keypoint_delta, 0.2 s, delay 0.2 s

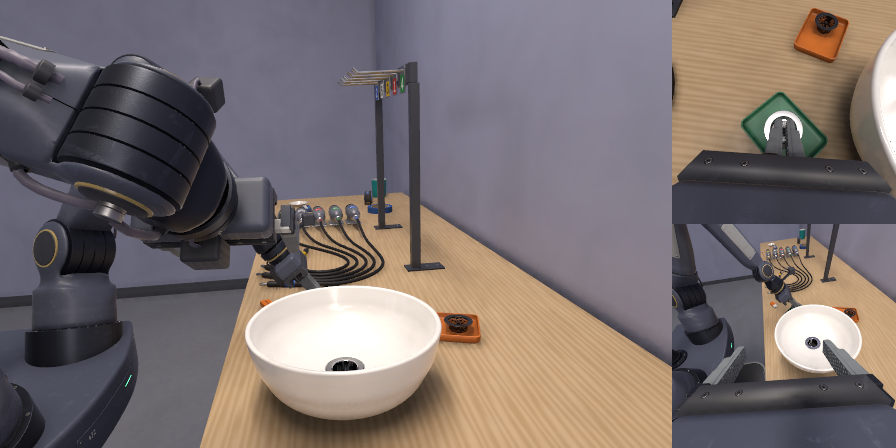R -113 121 454, 0 51 86, 100 1 -1, 110. L -47 356 866, 60 80 6, 9 0 -100, 4. Camera 416, -1 23 97, 100 5 0

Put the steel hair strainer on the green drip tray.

R500500500500500500500500500 L499511500502498504502498495
